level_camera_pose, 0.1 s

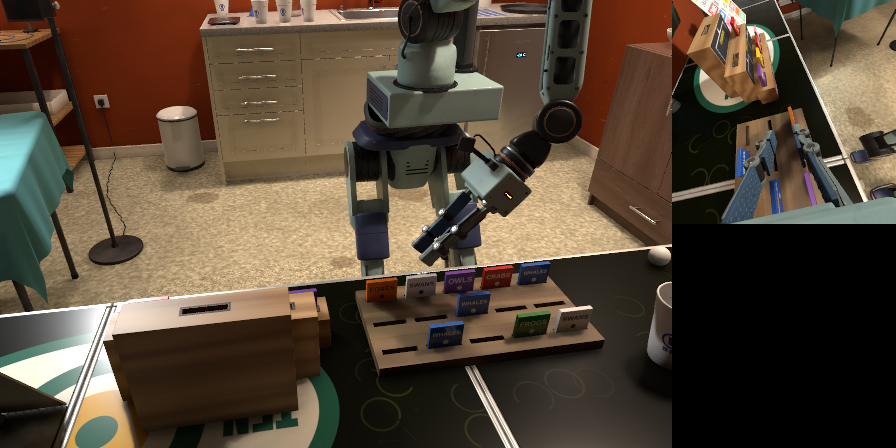R 152 458 709, -67 73 -12, -16 1 99, 30. Base. Camera 596, -1 50 87, 100 2 0
R538615427433573488484501599030 B500500500

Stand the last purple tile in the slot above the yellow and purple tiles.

R549618432433574489484500599030
